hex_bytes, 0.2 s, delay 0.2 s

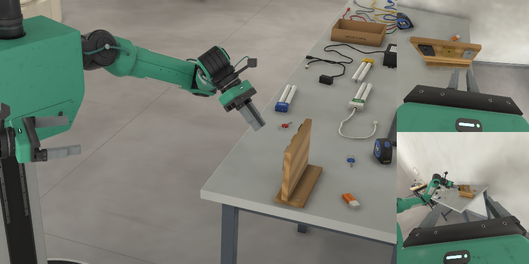R -287 673 1293, 92 7 39, 38 13 -91, 110. L 167 788 1582, 58 70 -41, -52 -7 -85, 18. Base. Camera 1825, 0 46 89, 100 -1 0

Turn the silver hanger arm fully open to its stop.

8027F87F88008008000007BF88A8C18557B97D4D62800800800
